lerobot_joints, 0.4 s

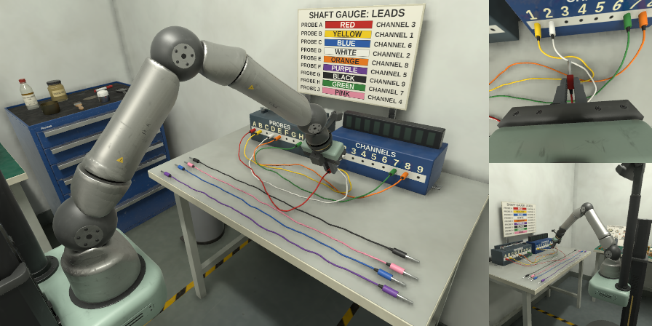R joints 16 35 -6 94 31 26 -45, 671 -190 83, 50 0 -86, 0 -100 0, 13. Torso joints 410. Base. Camera -68 -597 557, 60 64 -47, 70 -71 -7
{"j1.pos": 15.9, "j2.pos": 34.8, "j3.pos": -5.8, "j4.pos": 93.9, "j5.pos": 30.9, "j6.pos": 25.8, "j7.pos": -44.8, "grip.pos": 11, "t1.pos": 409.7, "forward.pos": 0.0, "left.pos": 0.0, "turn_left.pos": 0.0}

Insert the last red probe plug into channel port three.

{"j1.pos": 14.8, "j2.pos": 36.9, "j3.pos": -6.8, "j4.pos": 90.1, "j5.pos": 30.1, "j6.pos": 27.4, "j7.pos": -43.0, "grip.pos": 0, "t1.pos": 409.7, "forward.pos": 0.1, "left.pos": 0.0, "turn_left.pos": 0.0}
